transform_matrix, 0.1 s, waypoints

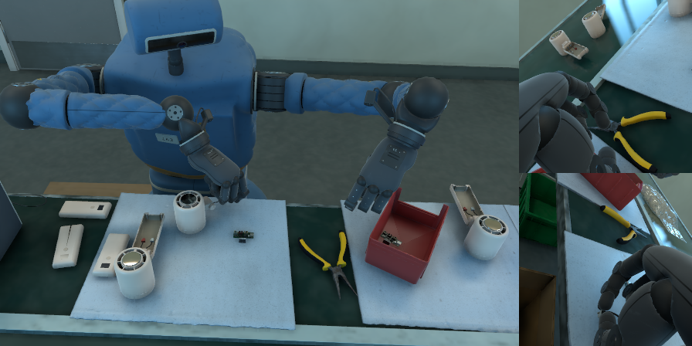R 544 159 774, 10 4 -99, 53 84 9, 0, tips 17 37 108, 25 54 110, 6 45 63, -13 42 57. L 631 420 869, -8 -15 -99, -89 46 0, 9, tips 17 -28 108, 26 -64 109, 6 -43 75, -13 -41 67. Camera 1196 236 1418, -76 -1 -65, -3 100 2
right matrix: -0.842 0.529 0.104 0.544 0.535 0.844 0.039 0.159 -0.067 0.089 -0.994 0.774; gripper: 0.000; thumb: 0.017 0.037 0.108; index: 0.025 0.054 0.110; middle: 0.006 0.045 0.063; ring: -0.013 0.042 0.057
left matrix: -0.458 -0.885 -0.080 0.631 -0.873 0.465 -0.148 0.420 0.168 0.002 -0.986 0.869; gripper: 0.009; thumb: 0.017 -0.028 0.108; index: 0.026 -0.064 0.109; middle: 0.006 -0.043 0.075; ring: -0.013 -0.041 0.067

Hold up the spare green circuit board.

right matrix: -0.842 0.529 0.105 0.544 0.535 0.844 0.040 0.159 -0.068 0.090 -0.994 0.774; thumb: 0.018 0.046 0.103; index: 0.024 0.045 0.104; middle: 0.006 0.044 0.064
left matrix: -0.467 -0.881 -0.080 0.630 -0.868 0.473 -0.153 0.394 0.172 -0.002 -0.985 0.867; thumb: 0.017 -0.027 0.108; index: 0.026 -0.066 0.109; ring: -0.013 -0.041 0.066
